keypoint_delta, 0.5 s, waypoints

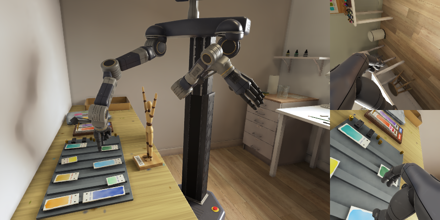R -312 441 897, -1 100 3, -22 -3 98, 57, tips 15 11 124, 24 83 125, 6 83 125, -10 40 66, -22 39 60. L 341 178 812, 63 65 43, -32 -29 90, 96, tips 15 12 123, 21 -106 124, 4 -106 125, -13 -107 122, -28 -104 102. Base. Camera 533, 0 27 96, 100 -1 0

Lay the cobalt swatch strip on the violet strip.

R500500500500500496498500505t500500500i500500500m500500500r499500500l500500500 L499500501501500499501499499 B508508503
